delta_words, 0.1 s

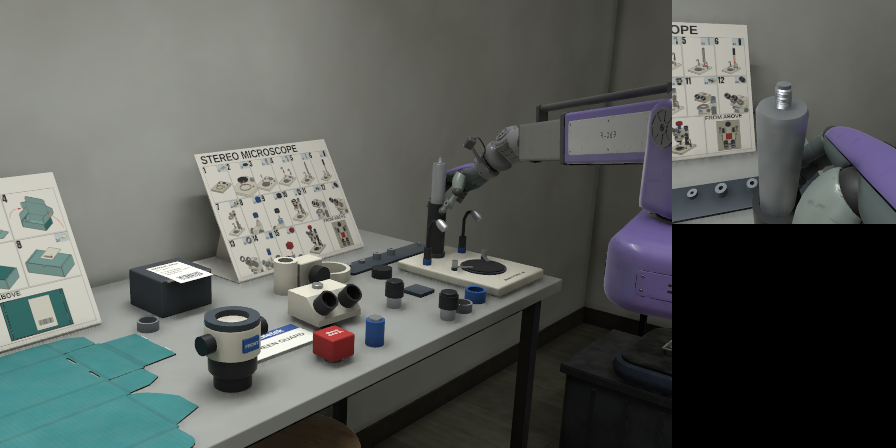R 250 385 1727, -53 83 -18, -30 2 95, 37, tips 14 18 122, 23 70 123, 6 70 123, -8 29 64, -17 31 56. Base. Camera 530, 1 24 97, 100 -3 0

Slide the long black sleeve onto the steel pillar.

R right 1 tipaway 0 open 3t500498500i500502500m500502500r500500499l501500501 B500500500
